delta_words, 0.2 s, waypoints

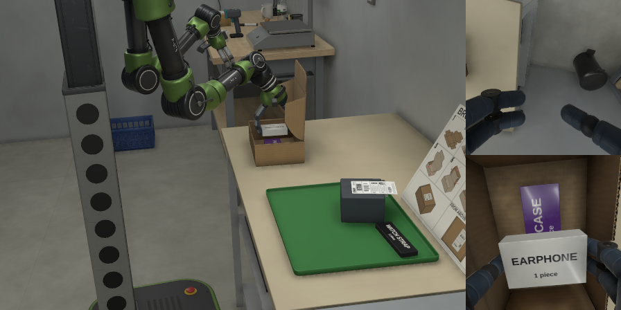R 104 685 1907, -1 100 -1, -100 -1 -6, 80, tips 0 -47 145, 12 49 146, -12 50 147. L -41 545 2252, 38 92 9, -23 0 97, 35, tips 0 26 129, 12 -26 130, -12 -25 131. Base. Camera 1589, -2 38 93, 100 5 0

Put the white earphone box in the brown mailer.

R down 48 near 2 tipright 1 close 14t500517499i500485500m500485500 L near 1 tipaway 0 open 1t500500500i500500500m500500500 B500501500
